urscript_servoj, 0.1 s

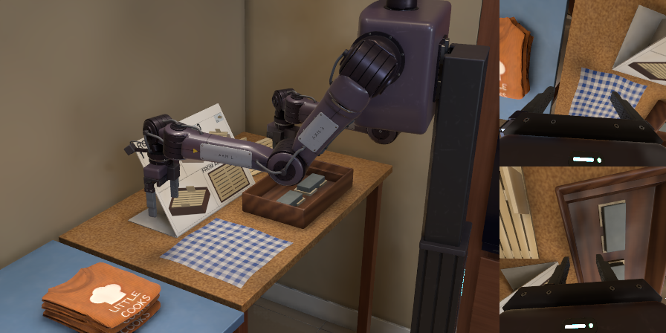R joints 4 4 6 91 37 -96 62, 452 -326 101, 0 1 -100, -97 26 0, 51. L joints 32 -1 6 67 -29 -99 25, 599 213 172, 0 0 -100, 0 -100 0, 110. Torso joints 896. Base. Camera -228 1627 1002, 35 -84 -41, -93 -38 0
servoj([0.0666, 0.0651, 0.1000, 1.5827, 0.6540, -1.6762, 1.0752]) # right
rq_move(138) # right
servoj([0.5502, -0.0243, 0.1071, 1.1641, -0.5129, -1.7278, 0.4290]) # left
rq_move(0) # left
set_torso([0.896])
set_base([0.000, 0.000, 0.0000])

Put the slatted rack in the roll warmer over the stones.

servoj([0.1738, 0.0853, 0.2067, 1.4513, 0.6148, -1.6485, 1.0249]) # right
rq_move(145) # right
set_base([0.000, 0.000, 0.0002])
